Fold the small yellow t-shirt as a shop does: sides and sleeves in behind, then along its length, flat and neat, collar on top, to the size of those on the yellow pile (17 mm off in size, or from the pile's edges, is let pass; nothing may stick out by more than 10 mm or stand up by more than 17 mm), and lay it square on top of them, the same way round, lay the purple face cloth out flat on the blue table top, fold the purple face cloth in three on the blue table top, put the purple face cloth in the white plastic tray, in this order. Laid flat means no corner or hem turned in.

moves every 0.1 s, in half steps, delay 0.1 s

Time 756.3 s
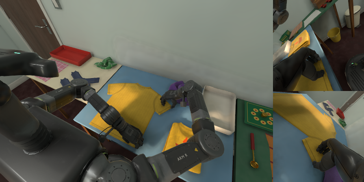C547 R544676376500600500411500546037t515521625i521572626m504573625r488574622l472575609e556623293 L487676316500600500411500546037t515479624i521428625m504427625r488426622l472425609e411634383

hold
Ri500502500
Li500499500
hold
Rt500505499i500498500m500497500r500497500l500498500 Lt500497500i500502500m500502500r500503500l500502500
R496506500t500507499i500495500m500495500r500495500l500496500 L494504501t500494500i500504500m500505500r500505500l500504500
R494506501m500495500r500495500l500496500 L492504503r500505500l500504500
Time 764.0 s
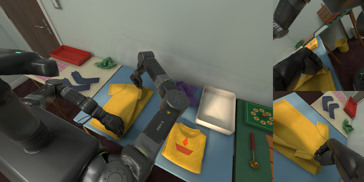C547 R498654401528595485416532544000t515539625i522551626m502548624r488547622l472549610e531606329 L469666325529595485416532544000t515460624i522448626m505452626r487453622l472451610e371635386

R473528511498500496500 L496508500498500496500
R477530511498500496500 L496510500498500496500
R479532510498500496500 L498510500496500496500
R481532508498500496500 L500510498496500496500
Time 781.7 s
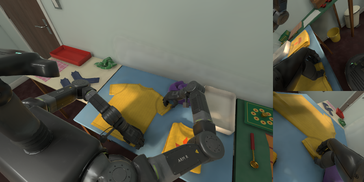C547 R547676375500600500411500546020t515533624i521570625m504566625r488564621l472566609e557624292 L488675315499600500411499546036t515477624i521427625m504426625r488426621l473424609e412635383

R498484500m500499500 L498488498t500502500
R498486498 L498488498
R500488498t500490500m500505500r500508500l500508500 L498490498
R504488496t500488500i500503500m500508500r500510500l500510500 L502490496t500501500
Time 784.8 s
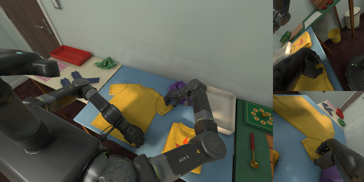C547 R548672375500600499411501546023t515528624i521566625m504566625r488567621l472569609e557622292 L489673315500600499411500547023t515472624i521434625m504434625r488433621l472431609e413634383

R498500500 L498500498
R498506502 L502506500
R498512504 L506512501
R498514504 L506514503
R498512502 L502512500
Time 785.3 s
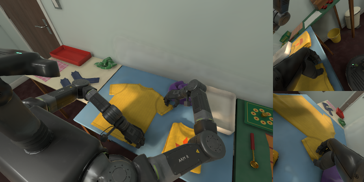C547 R548674375500600499411501546024t515527624i521566625m504566625r488567621l472569609e557623293 L490674315500600499411500547023t515472625i521434625m504434625r488433621l472431609e413635382

R498508500 L500508500
R498506498 L498506500
R498508498 L498506500
Rm500501500
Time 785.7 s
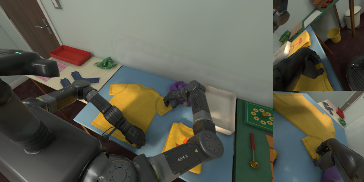C547 R548676375500600500411500546023t515527624i521566625m504566625r488567621l472569609e556624293 L490676315500600499412500547024t514473625i521434625m504434625r488433621l472431609e413635382

R500506498 Lt501500500
hold
Ri500502501
L498504502t502500500
Rm500502501
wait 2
R498506498t500503500i500497500m500498501r500497500l500496500 Lt501497500i500503500m500503500r500503500l500503500
R496506500t500504500i500495500m500496500r500495500l500495500 L496504502t500495500i500505500m500505500r500505500l500505500
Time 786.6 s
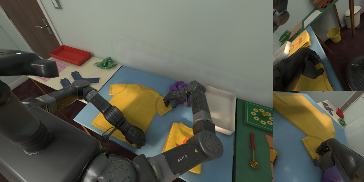C547 R548676375500600500411500546023t515527624i521566625m504566625r488567621l472569609e556624293 L490676315500600500412500547024t515473624i521434625m504434625r488433621l472431609e413635382

R492506501t500504500i500495500m500495500l500494500 L494504503l500505500
R490506503t500504500i500495500m500495500r500495500l501494500 L494504503t500496500i500505500m500505500r500505500l500505500
R490506503t500504500i500495500m500496500r500495500l501494500 L494502503t500496500i500505500m500505500r500505500l500505500
R492506503t500504500i500496500m500496500r500495500l500494500 L494504503t500496500i500505500m500505500r500505500l500505500
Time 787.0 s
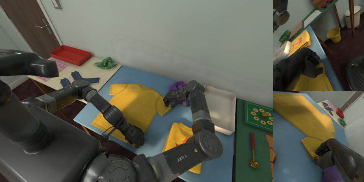C547 R547676376500600500411500546012t515532624i521559625m504559625r488561622l472561609e556624293 L490676316500600499411500547013t515468624i521440625m504440625r488439622l472437609e412635382

R492506503t500504500i500496500m500496500r500495500l500495500 L494504503t500496500i500505500m500505500r500505500l500505500
R490504503t500504500i500496500m500497501r500495500l500495500 Lt500496500i500505500m500505500r500505500l500505500
R490504503t499505500i500497501m500497501r500495500l500494500 Lt500496500i500506500m500505500r500505500l500505500
R492506501t499505500i500497501m500496501r500495500l500494500 Lt500495500i500506500m500506500r500505500l501505500
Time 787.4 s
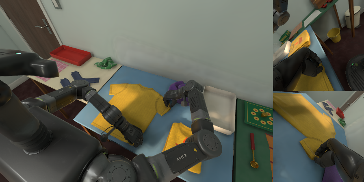C547 R545676377500600500411500546003t516535625i521552625m504554625r488554622l472554609e556624294 L489676316500600499411500547004t515465624i521445626m504446626r488445622l472444609e412635382

Rt499506500i500496500m500496501r500495500 Lt500495500i500507499m500506500r500505500l501505500
Rt500503499i500496499m500495500r500495500 Lt500497499i500504499m500501499r500505500l500505500
Rt500505499i500498500m500497500 L498504502t502480493i499513495m501506497r500504500
R498506498t501522492i499489496m500496498 Lt504465483i497521490m501510494l500502500
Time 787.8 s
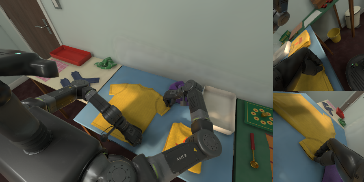C547 R545676377500600500411500546000t515535626i521550625m504549625r488548622l472549609e555624294 L489676316500600499411500547000t515464625i521448626m504449626r488451622l472450609e412635382

Rt504537483i498482492m501493496 Lt506457476i496526487m501513493
Rt506546474i497477488m501491494
L496502500
Rm500490494 Li496525487
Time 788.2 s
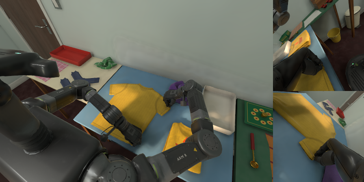C547 R545676377500600500411501546000t516539625i522549625m506549625r488547622l472549609e556624294 L489676316500600499411500547000t515461624i522449626m506451625r488453622l472451609e412635383

hold
hold
hold
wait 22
R487490505498500498500 L494496501500500498500
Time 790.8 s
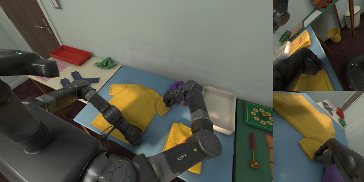C547 R545676377500600500411500546000t516540625i522550626m508549625r488547622l472549609e556624294 L489676316500600499411501547000t515461624i522449626m507451625r488453622l472451609e411635383

R477474509496500496500 L490490503498500496500
R468462512496500496500 L487484505499500494500
R468458512498500496500 L485484504497500494500
R470460513498500496500 L488484503
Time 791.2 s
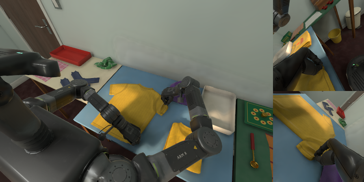C547 R540670379503600498411504546000t516540625i522550626m508550625r488547622l472549609e555622296 L487673317504600498412504547000t516461624i522449626m507451625r488453622l472451609e408635384

R470462513497500494500 L488486503496498496500
R468462514497500494500 L488484503497500494500
R466460516497500494500t505542475 L485484504497500492500
R466458516497500494500 L485486506497500494500
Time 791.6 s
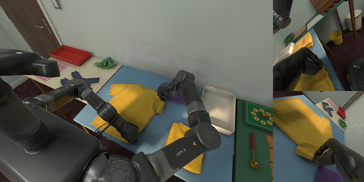C547 R535663382507600496412508546000t516540625i522550626m508550625r488547622l472549609e554619300 L485671318508600496412509546000t516461624i522449626m507451625r488453622l472451609e404635385

R464458516497500492500 L485486504497500494500
R464458516497500492500 L485488504497500494500
R466460516497500494500 L485486504497500492500
R464462518495500493500e484472532 L485488506495500491500
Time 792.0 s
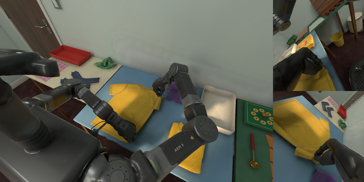C547 R528655386512599493412514546000t516540625i522550626m508550625r488547622l472549609e552614305 L483668319512599494412514546000t516461624i522449626m507451625r488453622l472451609e399636386

R464466518495500493500e484470530 L485488506495500493500
R464472518497500492500 L485492506497500494500
R464478518497500492500 L485494504497500494500
R464486518497500492500 L485496504497500492500
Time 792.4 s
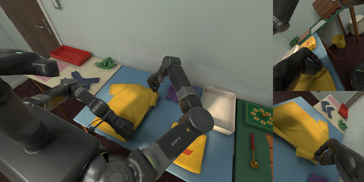C547 R522649389517598491413520546000t516540625i522550626m508550625r488547622l472549609e549609311 L481667320517598491413519545000t516461624i522449626m507451625r488453622l472451609e393636387

R462494518497500494500 L485498506495500491500
R462506518495500491500 L485500506495500491500
R462514518495500491500 L485502506495500491500
R462522518495500491500 L485504504495500491500
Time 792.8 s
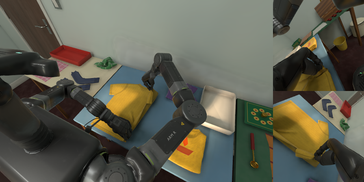C547 R514650393523596487414526545000t516540625i522550626m508550625r488547622l472549609e544608318 L478667321523597488414526545000t516461624i522449626m507451625r488453622l472451609e386638386

R462528518497500492500 L485506504495500491500
R462532518497500490500 L487506505495500491500
R462532518497500490500 L487506505495500489500
R464530518495500491500 L487508505495500491500
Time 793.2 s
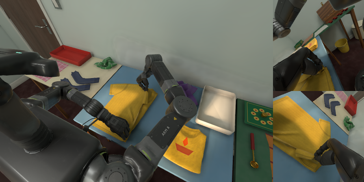C547 R507657397529594485416533544000t516541625i522550626m508550625r488547622l472549609e537610323 L476668322529594485416533544000t516461624i522449626m507451625r488453622l472451609e378639385

R466528516495500491500 L487508505497500492500
R466528516497500494500 L490508503497500494500
R466530514499500494500 L490506503497500494500
R468530514499500494500 L492508503497500494500
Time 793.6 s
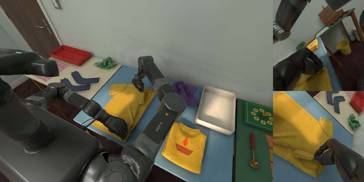C547 R501663400534592482418538543000t516541625i522550626m508550625r488547622l472549609e530611329 L474670323534592482418538543000t516461624i522449626m507451625r488453622l472451609e372640384

R468530514497500494500 L492508503497500494500
R470532515497500494500i496475487 L492510503497500494500
R472530513499500494500t505541476 L492508503497500494500
R481518508 L494506501
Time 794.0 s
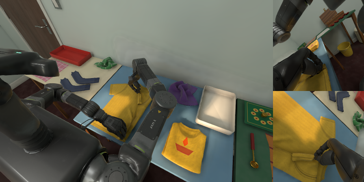C547 R495669403538590480420543542000t516541624i522551626m508550625r488547622l472549609e522614333 L472672324538590480420543542000t516461624i522449626m507451625r488453622l472451609e367640383

R492506501500500498500
hold
R502498496
hold
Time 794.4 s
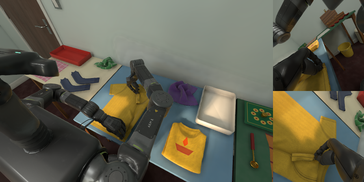C547 R494670404539590479421544542000t516541624i522551626m508550625r488547622l472549609e521614334 L472672325539590480420543542000t516461624i522449626m507451625r488453622l472451609e366640383

hold
hold
R502498496 L502498496
hold
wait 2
